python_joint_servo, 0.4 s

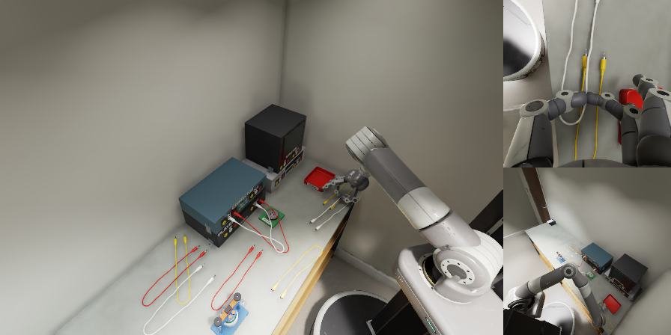R joints 66 68 -51 100 60 86 -130, 54 -546 39, 43 -4 -90, 54 -79 30, 0, tips 0 -12 159, 30 89 178, 0 6 162, -30 89 179. Torso joints 819. Base. Camera 671 211 1017, -15 -73 -67, -98 20 -1
arm.servo_j([1.144, 1.178, -0.888, 1.749, 1.041, 1.498, -2.267])
arm.gripper.move(0.000)
arm.move_thumb(0.000, -0.012, 0.159)
arm.move_index(0.030, 0.089, 0.178)
arm.move_middle(0.000, 0.006, 0.162)
arm.move_ring(-0.030, 0.089, 0.179)
torso.move(0.819)
base.move(0.000, 0.000, 0.000)

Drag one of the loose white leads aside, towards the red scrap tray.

arm.servo_j([1.163, 1.192, -0.876, 1.707, 1.037, 1.503, -2.271])
arm.move_thumb(0.000, 0.002, 0.151)
arm.move_index(0.030, 0.094, 0.177)
arm.move_middle(0.000, -0.014, 0.148)
arm.move_ring(-0.030, 0.094, 0.177)
